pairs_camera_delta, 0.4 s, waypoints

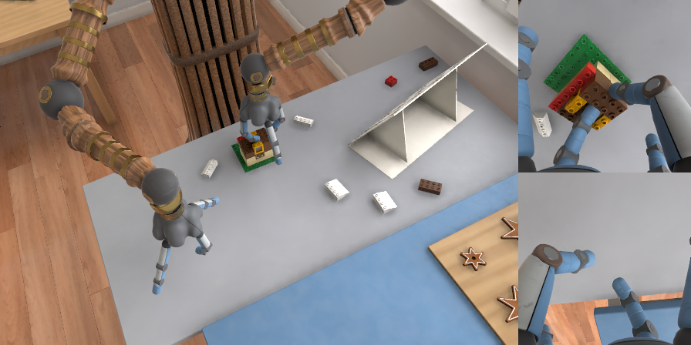R -189 196 1212, 10 59 80, 88 32 -34, 41, tips 0 -31 179, 144 0 159, 0 30 178, -146 0 158. L 15 -121 1459, 10 59 80, 91 -37 16, 25, tips 0 22 177, 116 0 177, 0 -22 176, -115 0 177. Base. Camera 1197, -9 -58 -81

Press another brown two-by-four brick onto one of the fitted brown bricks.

R: position x=+0 y=+0 z=+0 index index_x=+2 index_y=+0 index_z=-2 middle middle_x=+0 middle_y=+0 middle_z=+0 ring ring_x=+0 ring_y=+0 ring_z=+0 | L: position x=+0 y=-2 z=-2 rotation rx=+0.1 ry=-0.1 rz=+0.0 grip=-14 thumb thumb_x=+0 thumb_y=-17 thumb_z=-9 index index_x=+0 index_y=+0 index_z=-1 middle middle_x=+0 middle_y=+25 middle_z=-14 ring ring_x=+0 ring_y=+0 ring_z=+0 | base forward=+0 left=+0 turn_left=+0.0
